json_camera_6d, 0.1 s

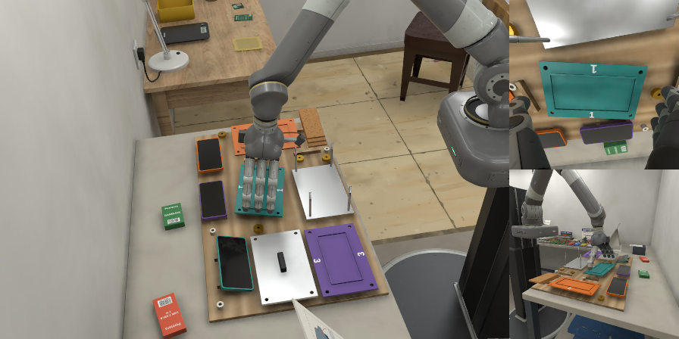R 17 27 1370, -5 77 63, -7 63 -78, 152, tips 0 -116 159, 30 115 162, 0 115 162, -30 115 162. Base. Camera 966, -7 -76 -65
{"arm": {"position": [0.017, 0.027, 1.370], "rotation": [0.996, 0.088, -0.022, -0.073, 0.626, -0.776], "gripper": 0.152, "thumb": [0.000, -0.116, 0.159], "index": [0.030, 0.115, 0.162], "middle": [0.000, 0.115, 0.162], "ring": [-0.030, 0.115, 0.162]}, "base": [0.000, 0.000, 0.000]}

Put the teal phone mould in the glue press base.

{"arm": {"position": [0.017, 0.031, 1.372], "rotation": [0.996, 0.088, -0.022, -0.073, 0.626, -0.776], "gripper": 0.152, "thumb": [0.000, -0.116, 0.159], "index": [0.030, 0.115, 0.162], "middle": [0.000, 0.115, 0.162], "ring": [-0.030, 0.115, 0.162]}, "base": [0.000, 0.000, 0.000]}
